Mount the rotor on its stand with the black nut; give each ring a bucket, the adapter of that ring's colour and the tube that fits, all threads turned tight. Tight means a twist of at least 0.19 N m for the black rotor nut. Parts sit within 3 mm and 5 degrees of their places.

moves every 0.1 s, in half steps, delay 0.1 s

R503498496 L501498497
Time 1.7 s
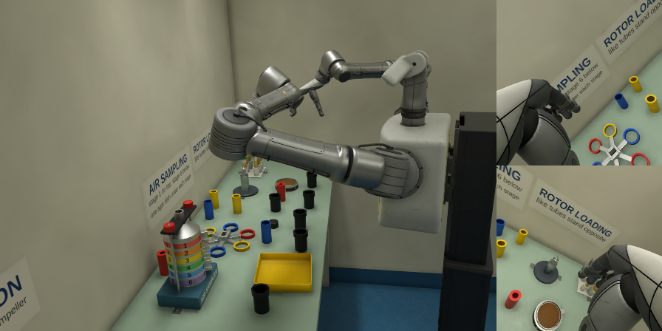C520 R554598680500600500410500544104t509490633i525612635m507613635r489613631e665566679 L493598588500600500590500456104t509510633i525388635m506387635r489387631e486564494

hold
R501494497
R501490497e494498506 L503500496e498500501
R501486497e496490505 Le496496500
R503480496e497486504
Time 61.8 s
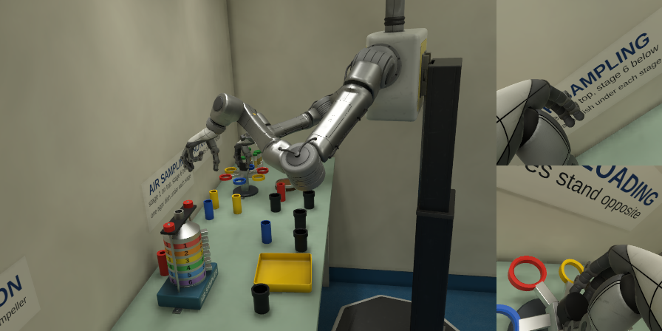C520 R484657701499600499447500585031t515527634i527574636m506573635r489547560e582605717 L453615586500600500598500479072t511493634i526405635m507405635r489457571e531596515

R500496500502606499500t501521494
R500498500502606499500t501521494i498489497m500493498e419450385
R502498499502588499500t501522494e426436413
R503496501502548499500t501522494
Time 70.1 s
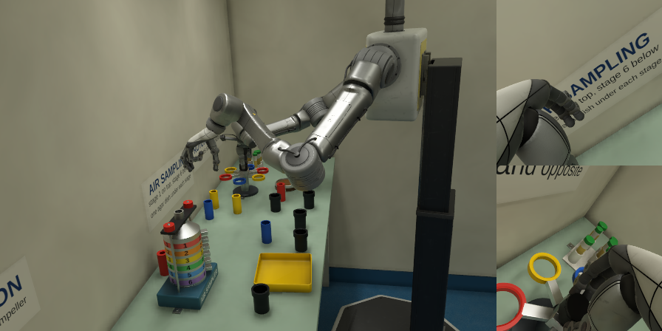C520 R483657701499600499515501599031t515526634i526572635m507574635r488547560e567600694 L453615586500600500598500479072t511493634i526405635m507405635r489457571e531596515

Rt501522494
Rt501522494
Rt501520495i498491498m500492498
Rt500509498i499496499m500496499
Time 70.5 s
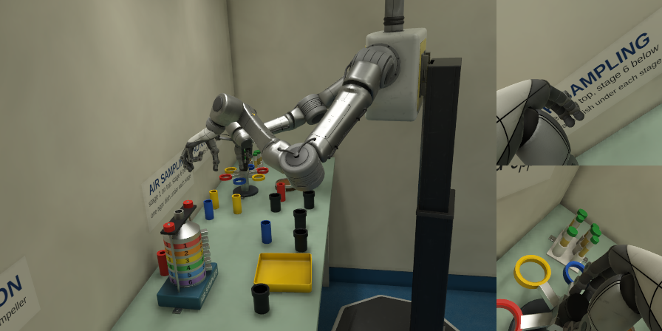C520 R483657701499600501531500595031t515526634i526573635m507574635r488547560e563596689 L453616586500600500598500479072t511493634i526405635m507405635r489457571e531596515

Rt500499500i500501500m499500500
Rm500501500
hold
Rt500500499i500501500m500501500
Rt500499500i500502500m500502500
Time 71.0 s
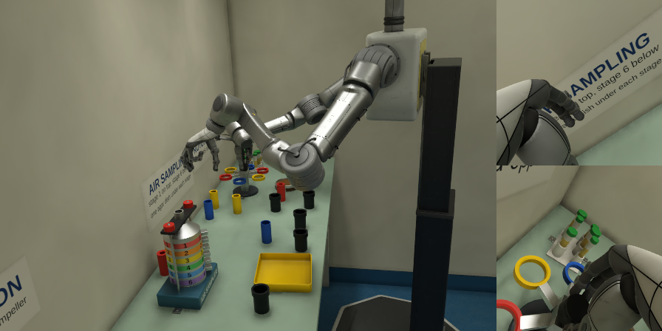C520 R483657701500600501531499595035t514523634i526574636m507575635r488547560e563596689 L453615586500600500598500479072t511493634i526405635m507405635r489457571e531596515

Rt499496500i500506500m500505500r500499502
Rr500498505
Rt500498500r500499506
R504498500498498501500t500501500r501499506
R503498501498470501500t500501500r501499505e515514535
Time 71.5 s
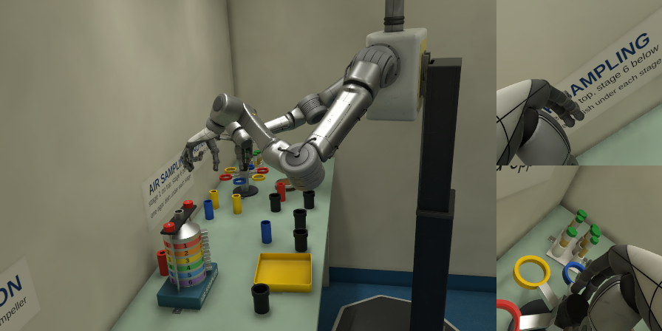C520 R483657701500600501531499595044t514520634i526580636m507580635r489545565e563596689 L453615586500600500598500479072t511493634i526405635m507405635r489457571e531596515

R503498501500430500500i499500500r500498504
R506500503500404500500r500499503
R508498502500396500500e562520610
R505498502500394500500
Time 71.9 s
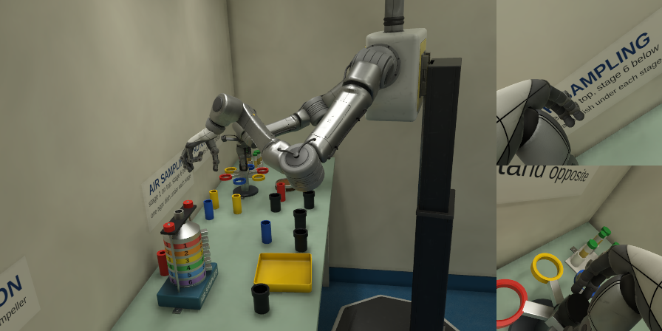C520 R483657701499600501491499600043t514521634i525580636m507580635r489543570e571602702 L453616586500600500598500479072t511493634i526405635m507405635r489457571e530596515

R504498500500394500500
R503498501497394499500e549474603
R503498501497394499500
R503496501498394501500e533450587
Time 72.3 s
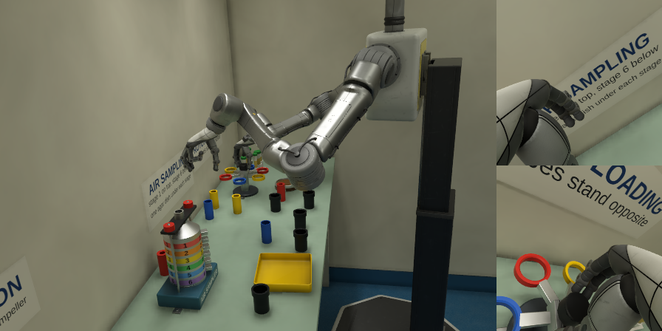C520 R484657701500600501425499566043t514521634i525580636m507580635r489543571e583601724 L453615586500600500598500479072t511493634i526405635m507405635r489457571e531596515

R504496500498394501500
R504496503497396499500
R503496501496394500500e477400552
R501494502496406500500
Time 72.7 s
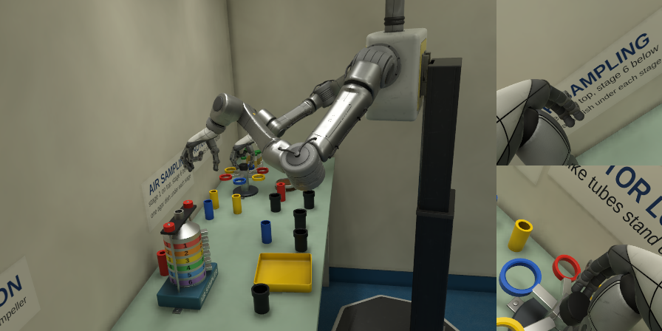C520 R484658700501600502400501497043t514521634i525580636m507580635r489543571e587589740 L453615586500600500598500479072t511493634i526405635m507405635r489457571e531596515

R500492504497424502500
R501494506498434501500
R501494506500436500500e452456476
R498492501500434500500e470516464
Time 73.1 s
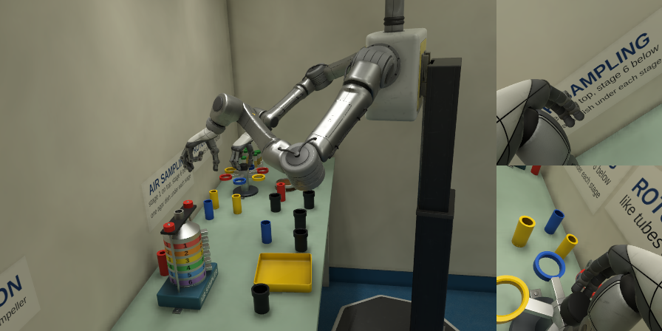C520 R484658701500600501418500442043t514521634i525580636m507580635r489543571e578569744 L453616586500600500598500479072t511493634i526405635m507405635r489457571e531596515

R502494495499432498500e479556450
R503496498499426498500
R504498500499418498500
R503496498499420498500
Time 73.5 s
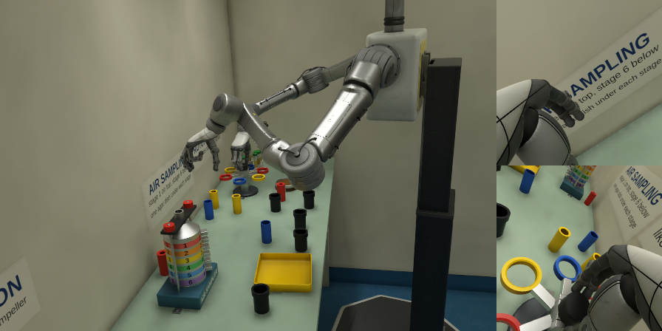C520 R483657701499600501455501411043t514521634i525580636m507580635r489543571e573574736 L453615586500600500598500479072t511493634i526405635m507405635r489457571e531596515

R504496495499448498500
hold
hold
hold
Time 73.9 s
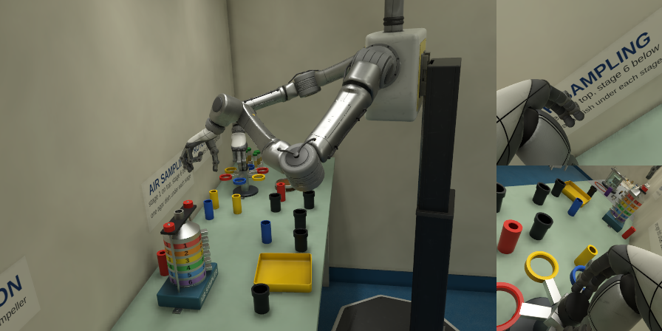C520 R483658701500600500491500400043t514521634i525580636m507580635r489543571e563575722 L453616586500600500598500479072t511493634i526405635m507405635r489457571e531596515

R507496501500500500500
Ri500499500
Rt501504500i500496500m500496500
Rt501505500i500495500m500495500
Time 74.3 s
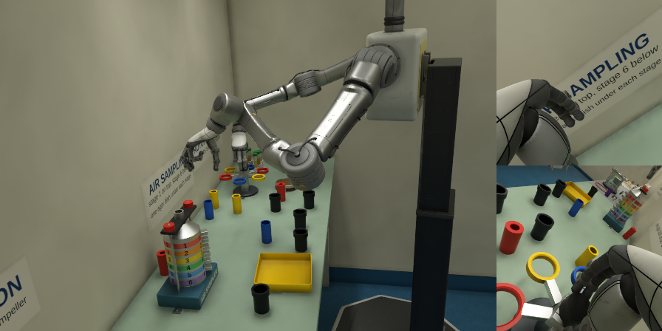C520 R483657701500600500491500400043t514521634i525580636m507580635r489543571e563575722 L453615586500600500598500479072t511493634i526405635m507405635r489457571e531596515

Ri500494500m500495500
R505496502t500499500i500495500m500495500
Rt501509499i500496499m500496499r500500499
Rt501519496i499492498m500492497r500500497
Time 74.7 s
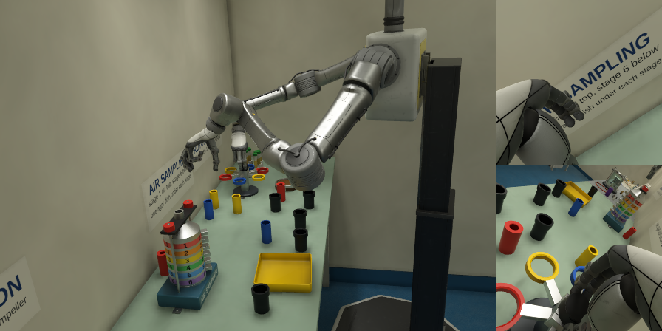C520 R483657701500600500491500400035t514524634i525574636m507575636r489543571e563575722 L453615586500600500598500479072t511493634i526405635m507405635r489457571e531596515

Rt502527492i499488496m499489495
Rt502523493r500500497
R504496500500522500500t502523494i498487497m500488496r500500497
R505496502500558500500t501522494i498487497r500500497
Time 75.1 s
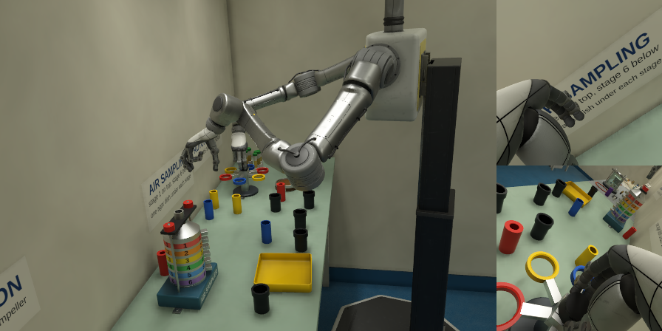C520 R483657701500600500490500400031t515527634i526574635m506573635r489543567e563575722 L453616586500600500598500479072t511493634i526405635m507405635r489457571e531596515

R506496503501580502500t501522494m500490497r500500497e564498590
R506496503499582503500t502523493m499489496r500501497
R505498502499578503500t502523493i498486496m499488496r500501497
R505498502498576501500t502524493r500501497e540500539
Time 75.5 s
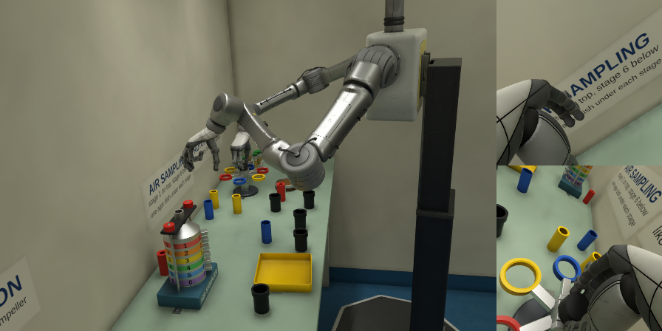C520 R483657701500600501441501419031t515527634i526574636m507573635r489544564e574574737 L453615586500600500598500479072t511493634i526405635m507405635r489457571e531596515

R506498499498576501500t501523493r500501498e545534523
R506498499499576503500t501522494i498487496m500489496
R506498499499584503500t501521494r500502499
R506498499499594503500t501521495i498488497
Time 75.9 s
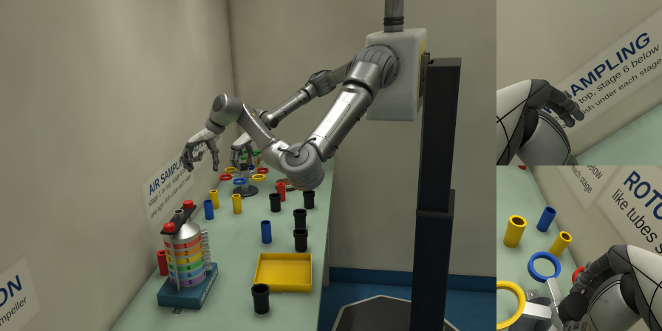C520 R483657701501600500408501461031t515527634i526574635m506573635r489545561e584579743 L453616586500600500598500479072t511493634i526405635m507405635r489457571e531596515

R504498500501604502500t501520494m500490496
R503498498501606502500t501520495
R502498499503608501500t501520495
R503498501503606501500t500520495m500490497e463548406
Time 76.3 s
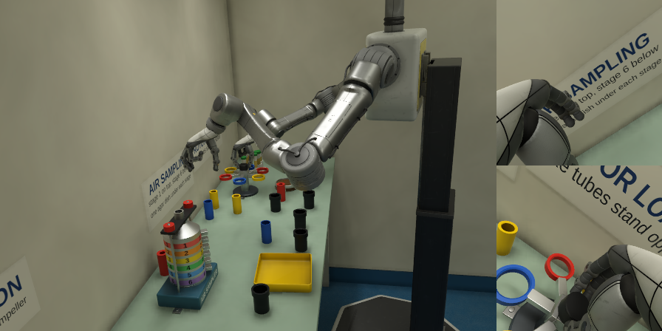C520 R484657701500600499405500531031t515527634i525574636m507574635r489547560e589598734 L453615586500600500598500479072t511493634i526405635m507405635r489457571e531596515

R503498501503606501500t500520495i499488497
R503498501503606501500t500520495e440514398
R503498501503606501500t500520494i499489497m500492497e430496397
R503498501502606499500t500519495i498490497
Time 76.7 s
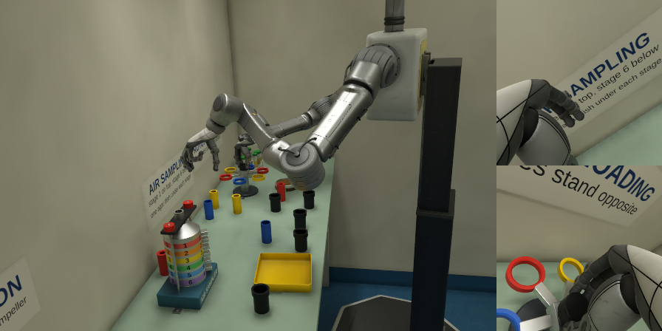C520 R484657701499600499452500588031t515526634i526573635m507573635r489547560e581605715 L453616586500600500598500479072t511493634i526405635m507405635r489457571e531596515

R503496501502606499500t500518495
R503498501502606499500t500520495e418444390
R504498500503578498500t501522494
Rt501523493i499489497m500491497
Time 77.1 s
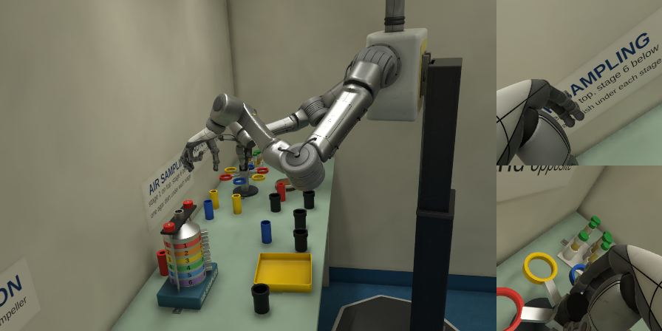C520 R483658701499600500523501597031t515526634i525573635m507573635r489547560e567600694 L453616586500600500598500479072t511493634i526405635m507405635r489457571e530596515

R504496503502508499500t501524493i499488497m500490497
Rt501524493
R505498502500500500500t501524493i498488497
Rt501524493
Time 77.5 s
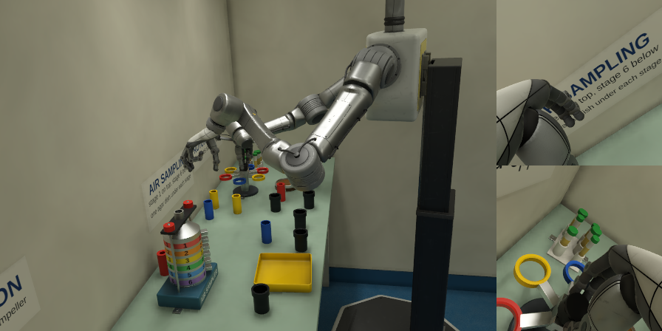C520 R484658701499600500530500595030t515526634i526573635m507573635r489547560e564597689 L453615586500600500598500479072t511493634i526405635m507405635r489457571e530596515

Rt501524493
Rt501524493
Rt501524493
Rt501524493
Rt501524493
Rt501524493
Rt501524493
Rt500515496i499493498m500494498
Rt500503500i500499500m500499500
Rt500499500i500501500m500501500
hold
Rt500500499i500501500m500501500
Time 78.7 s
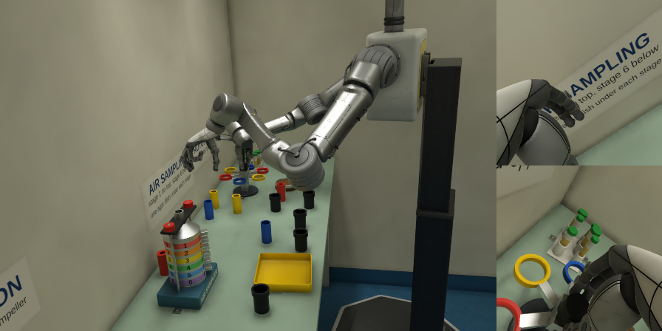C520 R484658701500600500530500595034t514524634i526574635m507574635r489547560e564597689 L453615586500600500598500479072t511493634i526405635m507405635r489457571e530596515

Rt500500499i500501500m500501500
Rt500497500i500504500m500505500
Rt499496500i500505500m500506500r500498504
Rr500497507
Rt500499500i499502500r500497507
R503496501500486500500t500501500r500499506
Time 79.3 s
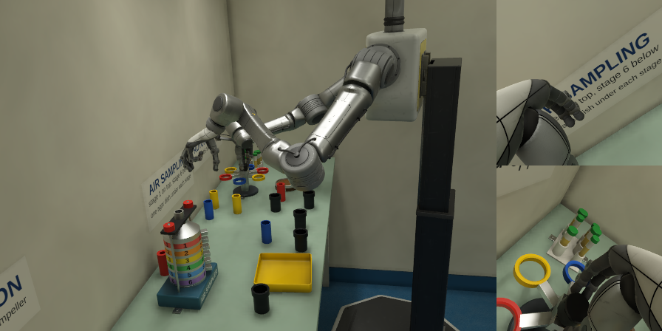C520 R484658701500600500530500595043t514520634i526579635m507580635r489545564e564597689 L453615586500600500598500479072t511493634i526405635m507405635r489457571e530596515

R503496501500448500500r500500504
R504498503500412500500r500500503
R506498506500396500500e565528611
R505498504500394500500e559510614
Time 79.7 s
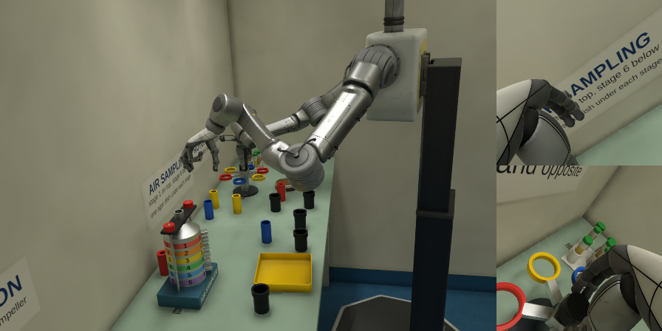C520 R483657700500600501498499600043t514521634i525580635m507580635r489544570e570602699 L453616586500600500598500479072t511493634i526405635m507405635r489457571e530596515

R505498502498396501500
R504498500498396501500e553482603
R503498501498396501500
R503498501498394501500
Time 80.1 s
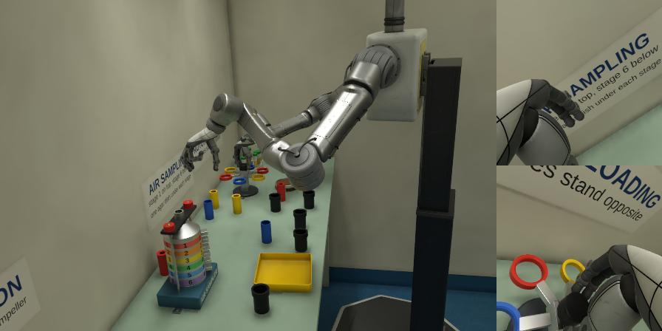C520 R484657701500600501431499572043t514521634i525580635m507580635r489543571e582602721 L453615586500600500598500479072t511493634i526405635m507405635r489457571e530596515

R503498501497394499500e524444583
R504496503497394499500
R502494503497394499500
R501494502496400500500
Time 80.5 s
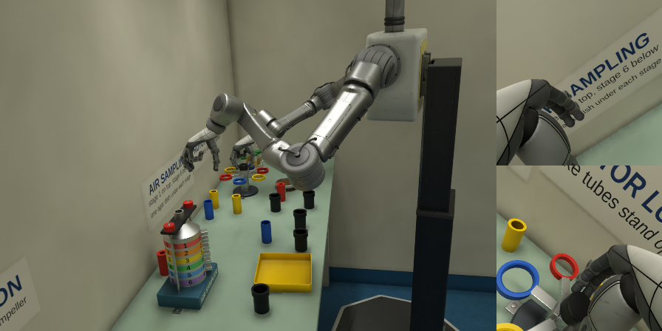C520 R484658700501600501400501505043t514521634i525580635m507580635r489543571e588591738 L453615586500600500598500479072t511493634i526405635m507405635r489457571e531596515

R500492504497416502500e451392523
R501492506497430502500e445402504
R499492507498436501500e445436483
R499492503500434500500e456486467
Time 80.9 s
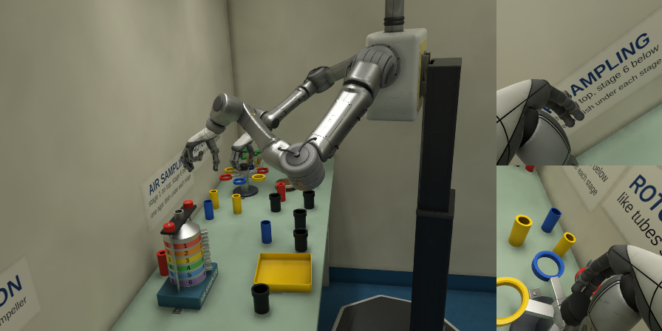C520 R484658701500600501416500445043t514521634i525580635m507580635r489543571e580572744 L453615586500600500598500479072t511493634i526405635m507405635r489457571e531596515

R501494497499432498500e469530453
R503494498499428498500
R502496499499418498500
R500494500499414498500
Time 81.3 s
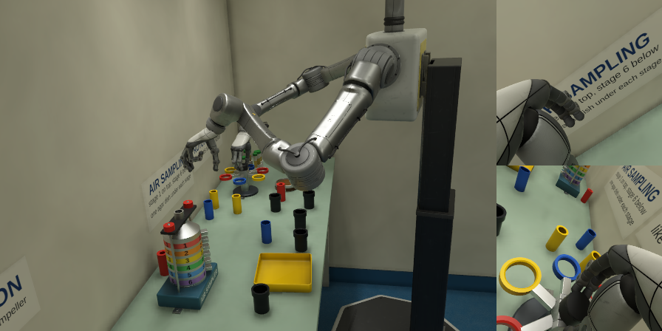C520 R484658701500600501451501413043t514521634i525580635m507580635r489543571e574573737 L453615586500600500598500479072t511493634i526405635m507405635r489457571e531596515

R503496494499438498500
R508496493499474498500
hold
hold
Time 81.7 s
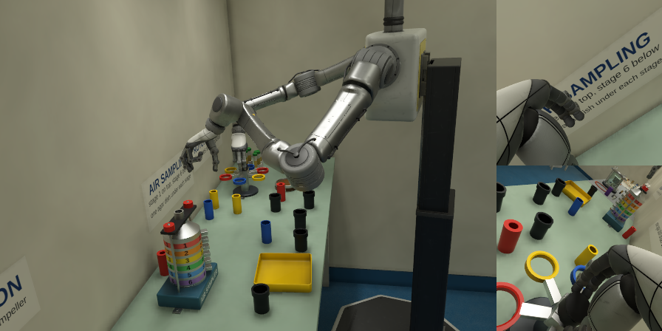C520 R483658700499600500492500400043t514521634i525580635m507580635r489543571e563574722 L453616586500600500598500479072t511493634i526405635m507405635r489457571e531596515

hold
hold
Rt500502500i500497500m500497500
Rt501504501i500495500m500495500
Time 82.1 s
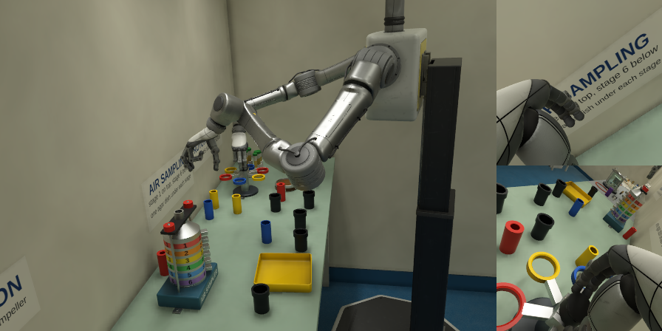C520 R484658701500600500491500400043t514521634i525580635m507580635r489543571e563574722 L453615586500600500598500479072t511493634i526405635m507405635r489457571e531596515

Ri500495500m500495500
Rt501504500i500495500m500495500
Rt501505500i500496500m500496500
Rt501512497i500495498m499495498r500500499
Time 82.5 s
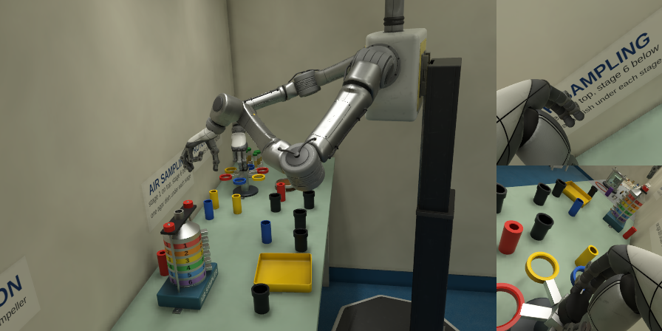C520 R483658701500600500491500400034t514525634i525575636m507575636r489543571e563574722 L453615586500600500598500479072t511493634i526405635m507405635r489457571e531596515

Rt502522494i499489497m499490496r500500497
Rt503530490i498485496m499486494
R505496502500516500500t502528491i498485496r500500497
R504496503500550500500t502529491i498484496m500486495r500500497
R505496502501578502500t502528491r500500497
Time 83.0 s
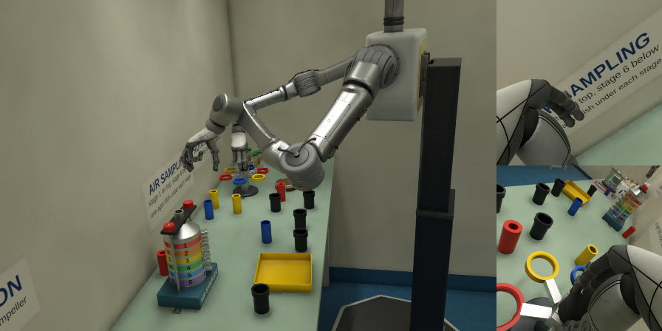C520 R483658701500600500488500401030t515528634i526574635m506573635r489543568e564575723 L453616586500600500598500479072t511493634i526405635m507405635r489457571e531596515

R506496503501584502500t502526492i498485496m500488496r500500497
R505498502499582503500t501523493i498487497m500489497r500501497
R505498502498578501500t501519495i498489497m500491497r500501497e544504542
R506498499497578502500t501517495i498490497m500492497r500501497e549538525
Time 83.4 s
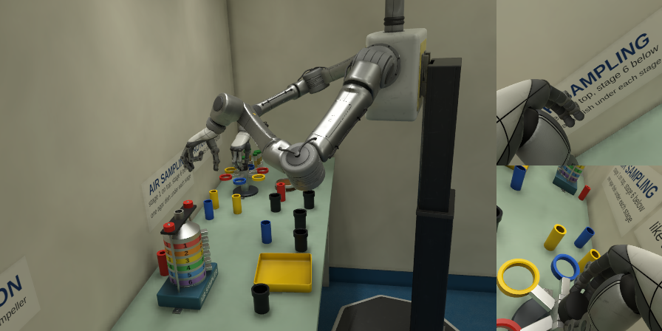C520 R483658701501600501437502422030t515528634i526574636m507574635r489544564e576573739 L453615586500600500598500479072t511493634i526405635m507405635r489457571e531596515

R506498499499578503500t500514497i498491498m500492498r500501498
R505498497499586503500t500514497m500493498
R505498497499596503500t500515496i498490498r500502499
R504498500501604502500t500515496
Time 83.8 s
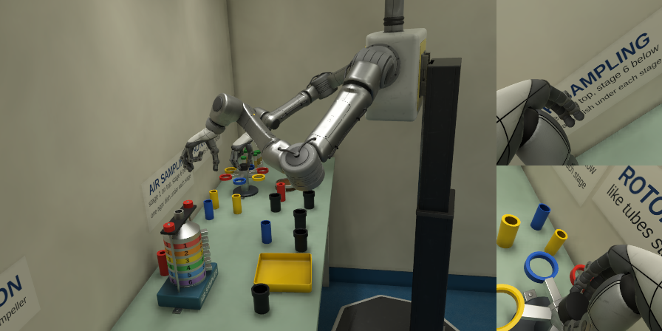C520 R483658701501600500405501468031t515528634i526575635m507574635r489545561e586584742 L453616586500600500598500479072t511493634i526405635m507405635r489457571e531596515

R503498498502606503500t500514496
R502498499502608503500t500514496
R503498501501606502500t500515496e465550405
R503498501502606499500t500517495m500492497
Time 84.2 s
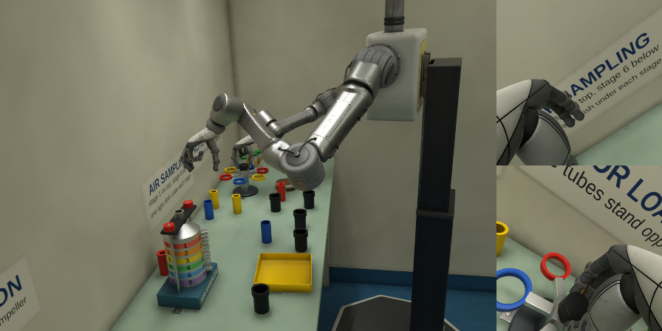C520 R483658701500600499409500540031t515527634i526574636m507574635r489547560e589602729 L453615586500600500598500479072t511493634i526405635m507405635r489457571e531596515

R503498501502606499500t501518495i499490497e437508400
R503496501503606501500t501519495
R503496501503606501500t501520494i498490497e428482392
R503496501502606499500t501523493i498490497m500492497
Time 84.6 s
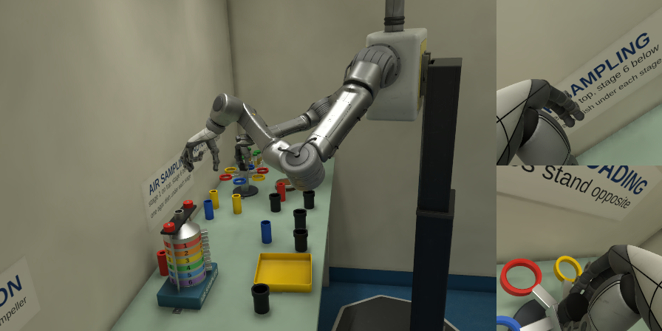C520 R483658701499600499460500592030t515526634i526573635m507573635r489547560e578606709 L453616586500600500598500479072t511493634i526405635m507405635r489457571e531596515

R503496501502606499500t501524493i498489497e413440391
R504496500502576499500t501526492m500491497
R503496501502536499500t501526492i498488497
Rt501525493
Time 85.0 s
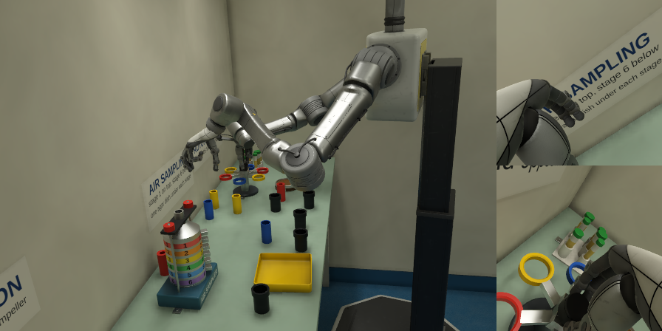C520 R484658701499600500527500596030t515527634i526573635m507573635r489547560e565598690 L453616586500600500598500479072t511493634i526405635m507405635r489457571e530596515

Rt501525493
R504496503t501523494i499489497m499491497
Rt500510498i499495499m500496499
Rt500500499i500501500m501500500
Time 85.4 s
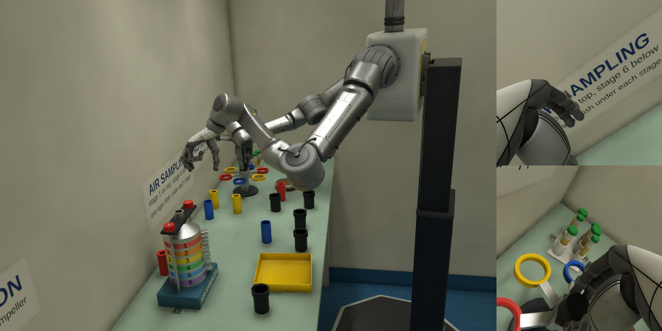C520 R484658701500600500531500595030t515527634i526573635m507573635r489547560e563597689 L453615586500600500598500479072t511493634i526405635m507405635r489457571e530596515

Rt500499500m501501500
Ri500501500m500501500
Rt500501500i500501500m500501500
Rt500499500i500502500m500502500
Rt499496500i500505500m500506500r500499502
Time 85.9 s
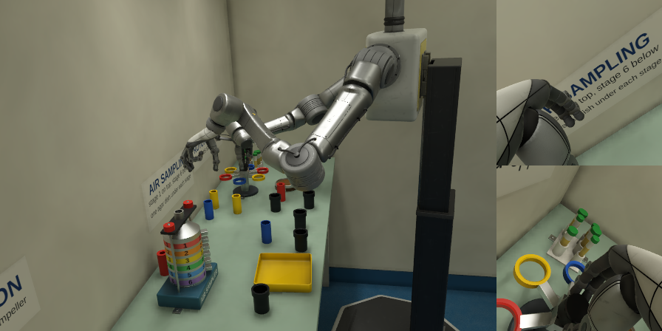C520 R483658701500600500531500595035t514524634i526575635m507575635r489547560e563597689 L453615586500600500598500479072t511493634i526405635m507405635r489457571e530596515

Rm500506500r500498505
Rt500498500m500504500r500497507
Rr500498507e494492501
R503498501500470500500r500499505
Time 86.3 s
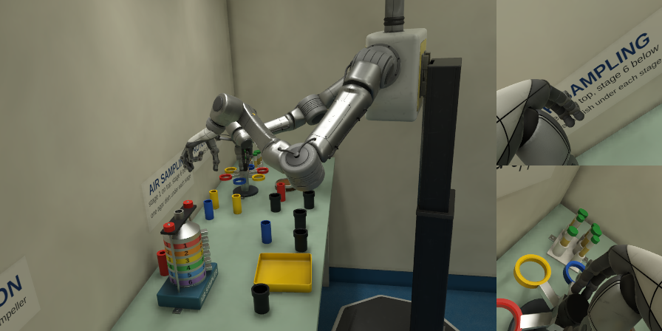C520 R483658701500600500531500595043t514521634i526580635m507581635r489544566e563597689 L453616586500600500598500479072t511493634i526405635m507405635r489457571e530596515

R503496501500430500500r500500503
R505498502500404500500r500500502e562536603
R508498502500396500500
R507500501500394500500
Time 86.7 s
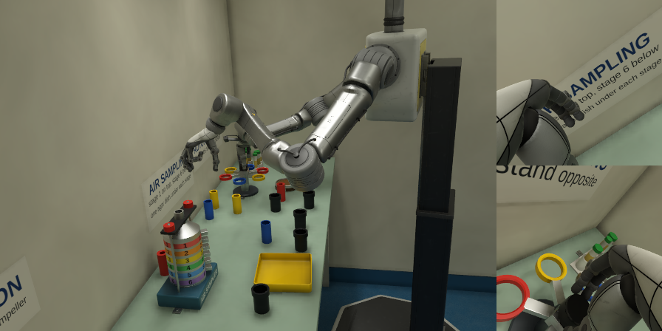C520 R483657701500600501481499598043t514521634i526580635m507581635r489544571e571602702 L453615586500600500598500479072t511493634i526405635m507405635r489457571e530596515

R504500500498394501500e555490607
R503498501498394501500
R503498501497394499500
R503498501497394499500e532450585
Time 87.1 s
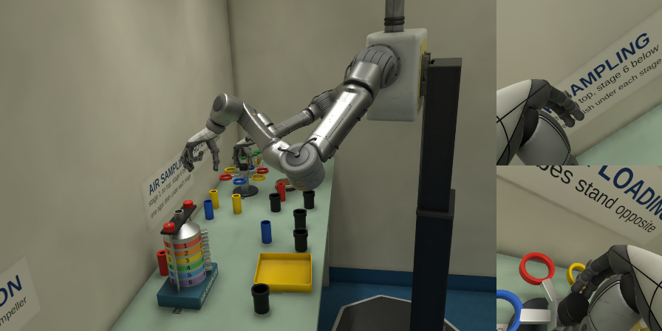C520 R484658701500600501419499559043t514521634i526580635m507581635r489543571e583601724 L453615586500600500598500479072t511493634i526405635m507405635r489457571e530596515

R503496501498394501500
R504494503498394501500
R503496501496394500500e475400553
R501494502496408500500
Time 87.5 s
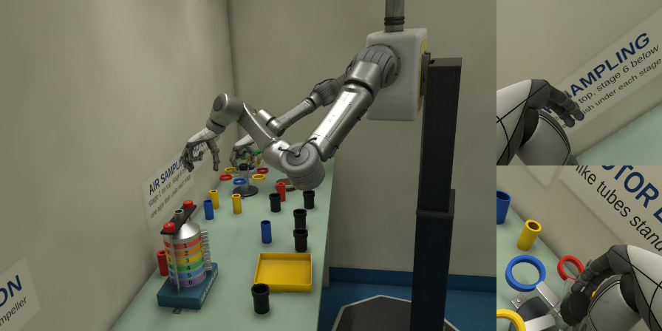C520 R484658700500600502401501487043t514521634i526580635m507581635r489543571e588590739 L453615586500600500598500479072t511493634i526405635m507405635r489457571e531596515

R500492504497424502500
R500494504498434501500
R498492505500438500500e450454476
R498492501500434500500e469516462
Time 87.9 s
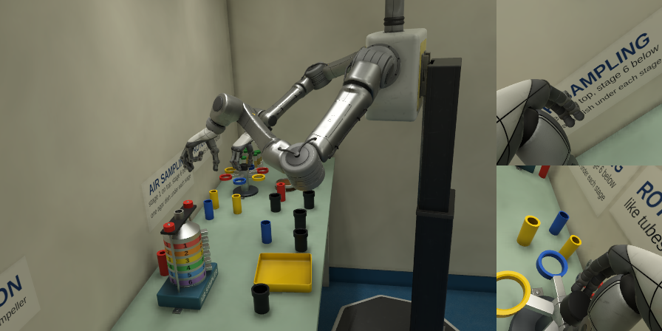C520 R484658701499600501422500438043t514521634i526580635m507581635r489543571e579569744 L453615586500600500598500479072t511493634i526405635m507405635r489457571e531596515

R503494496499430498500e476556449
R505496497499426498500
R504498500499418498500
R503496498499420498500
